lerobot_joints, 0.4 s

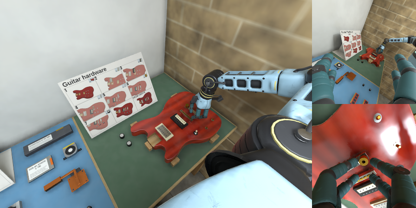R joints 88 98 -117 104 -91 58 37, 341 -479 78, 6 10 -99, -85 52 0, 21, tips 18 -19 131, 19 19 131, -19 18 131, -19 -18 131. L joints -26 46 50 106 -44 92 -136, 352 362 359, 36 -92 -14, -85 -38 37, 112, tips 19 66 131, 19 -66 131, -19 -66 131, -19 66 131. Torso joints 829. Base. Head -38 49. Camera 113 -48 665, 52 -40 -75, -61 -79 0
{"right_j1.pos": 88.1, "right_j2.pos": 97.6, "right_j3.pos": -116.9, "right_j4.pos": 103.9, "right_j5.pos": -91.0, "right_j6.pos": 57.9, "right_j7.pos": 36.5, "right_grip.pos": 19, "right_thumb_x.pos": 18.4, "right_thumb_y.pos": -18.7, "right_thumb_z.pos": 130.8, "right_index_x.pos": 18.6, "right_index_y.pos": 18.9, "right_index_z.pos": 130.6, "right_middle_x.pos": -18.6, "right_middle_y.pos": 18.1, "right_middle_z.pos": 130.9, "right_ring_x.pos": -18.6, "right_ring_y.pos": -18.4, "right_ring_z.pos": 130.7, "left_j1.pos": -26.3, "left_j2.pos": 46.0, "left_j3.pos": 50.1, "left_j4.pos": 106.3, "left_j5.pos": -43.6, "left_j6.pos": 91.6, "left_j7.pos": -135.8, "left_grip.pos": 100, "left_thumb_x.pos": 18.6, "left_thumb_y.pos": 66.1, "left_thumb_z.pos": 131.0, "left_index_x.pos": 18.6, "left_index_y.pos": -66.2, "left_index_z.pos": 131.0, "left_middle_x.pos": -18.6, "left_middle_y.pos": -66.2, "left_middle_z.pos": 131.0, "left_ring_x.pos": -18.6, "left_ring_y.pos": 66.1, "left_ring_z.pos": 131.0, "t1.pos": 829.2, "forward.pos": 0.0, "left.pos": 0.0, "turn_left.pos": 0.0, "pan.pos": -37.6, "tilt.pos": 48.9}

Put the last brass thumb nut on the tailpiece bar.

{"right_j1.pos": 84.2, "right_j2.pos": 95.5, "right_j3.pos": -113.1, "right_j4.pos": 102.2, "right_j5.pos": -89.2, "right_j6.pos": 64.7, "right_j7.pos": -27.8, "right_grip.pos": 19, "right_thumb_x.pos": 18.4, "right_thumb_y.pos": -19.1, "right_thumb_z.pos": 130.8, "right_index_x.pos": 18.6, "right_index_y.pos": 18.5, "right_index_z.pos": 130.5, "right_middle_x.pos": -18.6, "right_middle_y.pos": 18.5, "right_middle_z.pos": 131.0, "right_ring_x.pos": -18.6, "right_ring_y.pos": -18.2, "right_ring_z.pos": 130.5, "left_j1.pos": -26.3, "left_j2.pos": 46.0, "left_j3.pos": 50.1, "left_j4.pos": 106.3, "left_j5.pos": -43.6, "left_j6.pos": 91.6, "left_j7.pos": -135.8, "left_grip.pos": 100, "left_thumb_x.pos": 18.6, "left_thumb_y.pos": 66.1, "left_thumb_z.pos": 131.0, "left_index_x.pos": 18.6, "left_index_y.pos": -66.2, "left_index_z.pos": 131.0, "left_middle_x.pos": -18.6, "left_middle_y.pos": -66.2, "left_middle_z.pos": 131.0, "left_ring_x.pos": -18.6, "left_ring_y.pos": 66.2, "left_ring_z.pos": 131.0, "t1.pos": 829.2, "forward.pos": -0.1, "left.pos": 0.1, "turn_left.pos": 0.0, "pan.pos": -37.6, "tilt.pos": 48.9}
